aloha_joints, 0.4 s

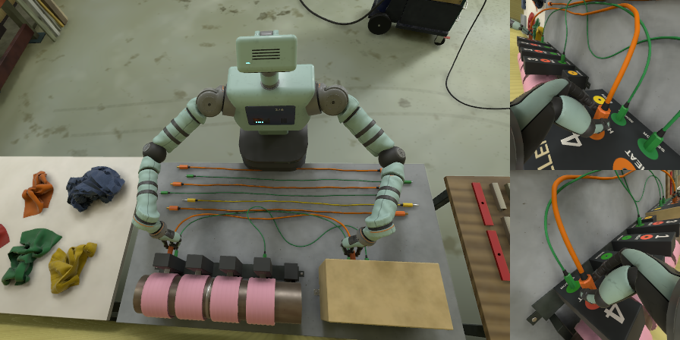R joints 46 60 -27 77 107 -91 -61, 568 -385 972, 42 -32 -85, -2 93 -36, 7, tips 14 25 104, 14 51 105, 5 38 53. L joints 46 55 -28 84 106 -88 -54, 566 306 972, 44 22 -87, 3 96 26, 7, tips 14 -25 104, 13 -51 105, 6 -37 53. Torso joints 293. Base. Camera 763 62 2059, -44 -11 -89, -6 99 -9
[0.809, 0.963, -0.483, 1.466, 1.842, -1.540, -0.942, 0.08, 0.014, -0.025, 0.104, 0.013, -0.051, 0.105, 0.006, -0.037, 0.053, 0.804, 1.040, -0.465, 1.350, 1.864, -1.590, -1.070, 0.09, 0.014, 0.025, 0.104, 0.014, 0.051, 0.105, 0.005, 0.038, 0.053, 0.293, 0.000, 0.000, 0.000]

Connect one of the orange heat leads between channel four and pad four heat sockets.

[0.838, 0.943, -0.498, 1.418, 1.825, -1.548, -0.950, 0.00, 0.014, -0.052, 0.092, 0.018, -0.024, 0.092, 0.006, -0.037, 0.053, 0.837, 1.014, -0.475, 1.290, 1.857, -1.602, -1.103, 0.00, 0.014, 0.051, 0.094, 0.018, 0.025, 0.093, 0.005, 0.038, 0.053, 0.293, 0.000, 0.000, 0.000]
